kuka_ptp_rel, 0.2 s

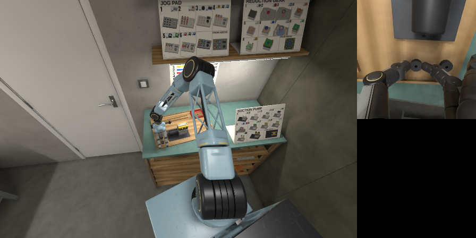R joints 24 67 32 101 -64 33 -121, 703 2 912, 0 0 -100, -99 17 0, 22, tips 0 -25 175, 30 117 164, 0 20 177, -30 118 163. Torso joints 767. Camera 11 169 1915, 59 -29 -75, -44 -90 0

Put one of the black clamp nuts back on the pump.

PTP_REL {A1 0.42, A2 -1.07, A3 0.60, A4 0.66, A5 0.66, A6 0.53, A7 -0.41}
GRIP(6.6)
SET_thumb({thumb_x 0.0, thumb_y 2.1, thumb_z -0.3})
SET_index({index_x 0.0, index_y -5.0, index_z 4.1})
SET_ring({ring_x 0.0, ring_y -5.3, ring_z 3.6})
